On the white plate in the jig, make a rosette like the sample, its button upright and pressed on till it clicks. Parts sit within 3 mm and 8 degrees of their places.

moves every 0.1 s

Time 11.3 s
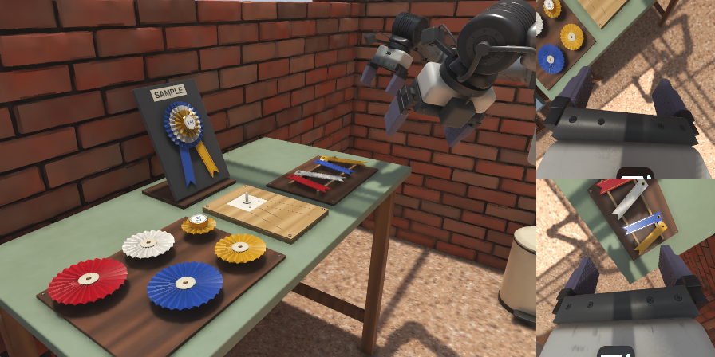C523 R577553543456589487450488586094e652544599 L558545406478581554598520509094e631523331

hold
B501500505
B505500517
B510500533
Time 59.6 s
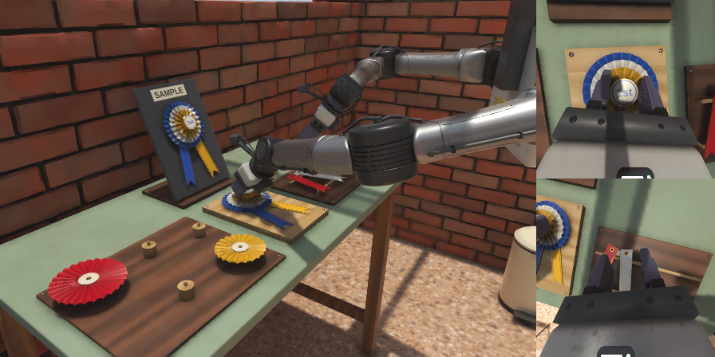C523 R526590543440579514523500597043e598542604 L481611498455573551575500566042e546555409

L501522499498500499500
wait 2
L501518500
L501514500
L501508500
L501503500
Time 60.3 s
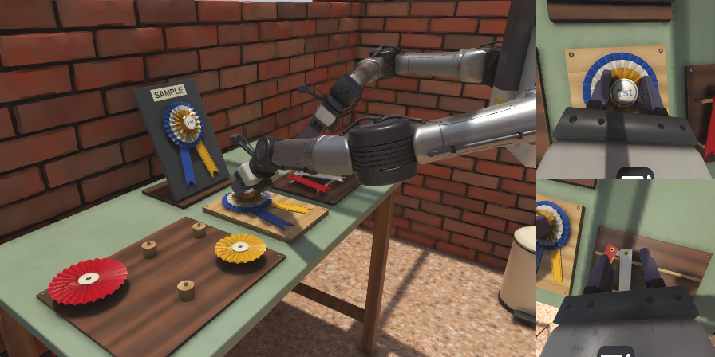C523 R526590543440579514523500597043e598542604 L481611498455573551575500566042e545555409

L501501500
L501499500
L501498500
hold
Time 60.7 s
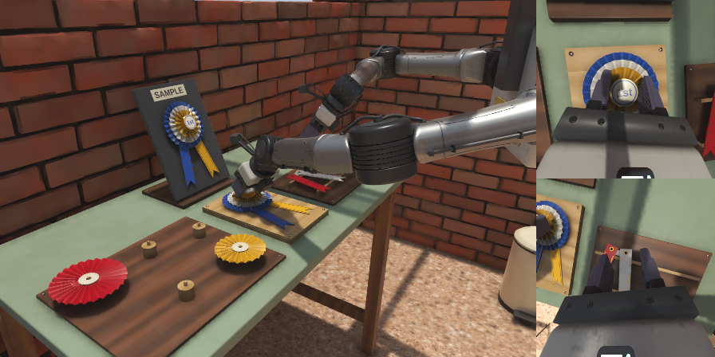C523 R526589543440579514523500597043e598542604 L481611498456574550575500566042e545554409

hold
hold
L500502500
L500503500500500500514
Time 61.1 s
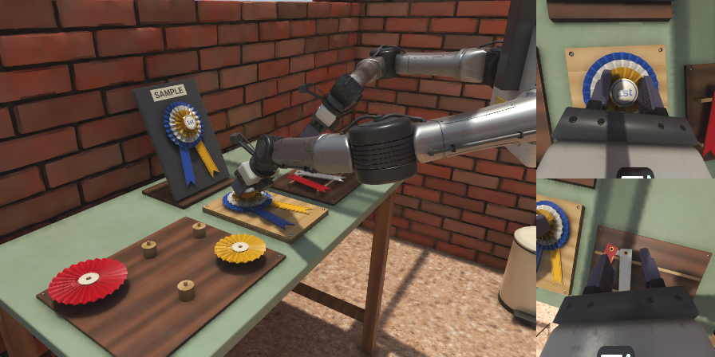C523 R526589543440579514523500597043e598542604 L481611498456574550575500566042e545554409

hold
hold
hold
hold
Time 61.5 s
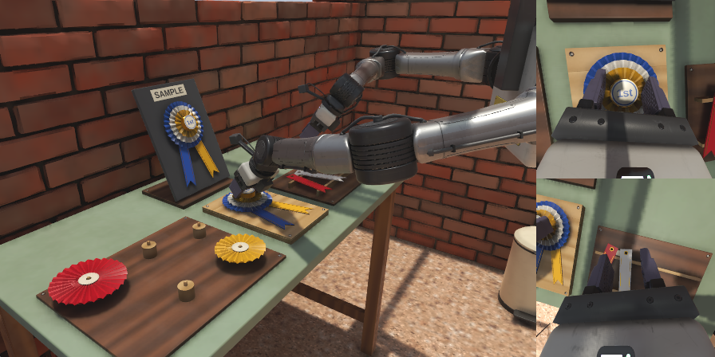C523 R526589543440579514523500597043e598542604 L481611498456574550575500566056e545554409

hold
hold
L500496500
L501489499
L503477496e498484492
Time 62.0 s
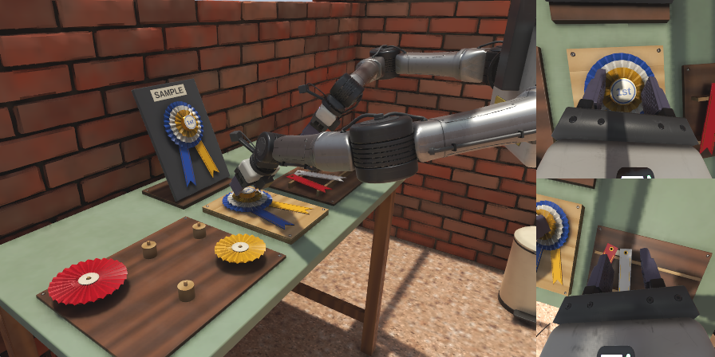C523 R526590543440579514523500597043e598542604 L482608498456574550575500566056e545553409

L506469492
L512463484
L519462478
L521464476
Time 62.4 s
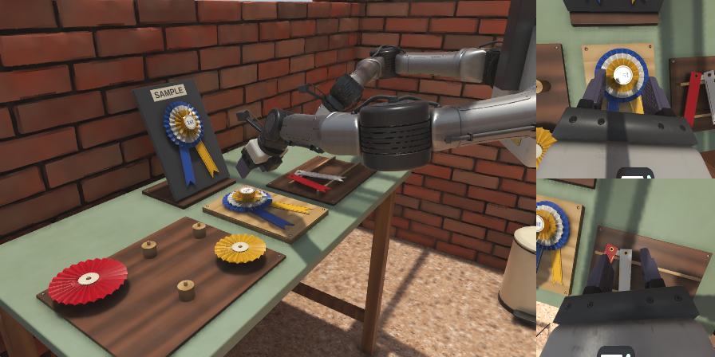C523 R526590543440579514523500597043e598542604 L488593491455574550575501566056e546544399

L519469479
L513477485
L508485491
L504494496
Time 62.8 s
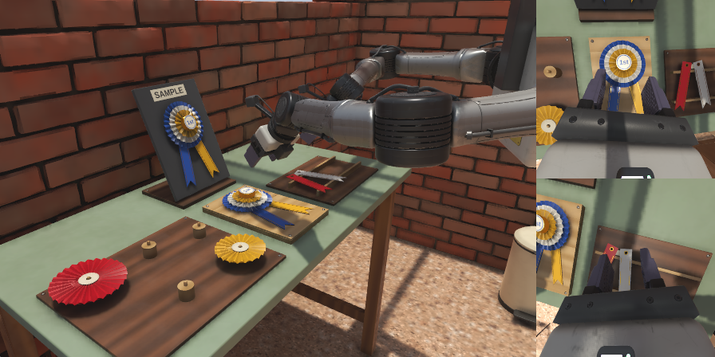C523 R526590543440579514523500597043e598542604 L493584485455574550575500566056e549539389

hold
hold
hold
hold
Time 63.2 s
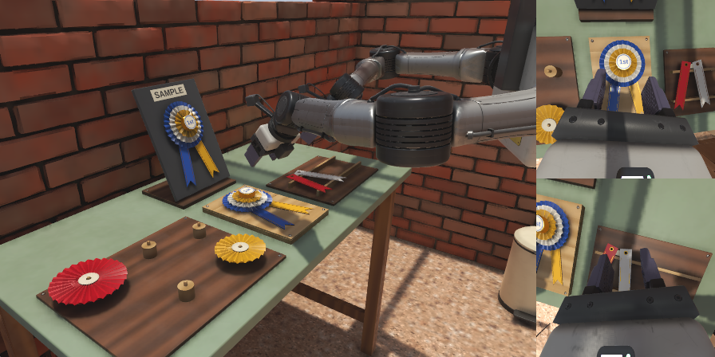C523 R526590543440579514523500597043e598542604 L493584485456574550575500566056e549539389

hold
hold
hold
hold
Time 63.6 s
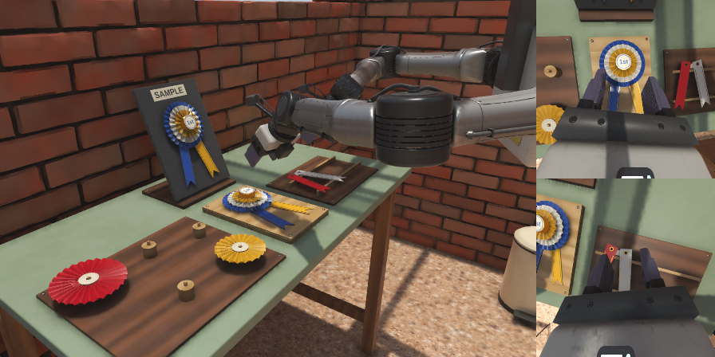C523 R526590543440579514523500597043e598542604 L493584485456574550575500566056e549539389

done
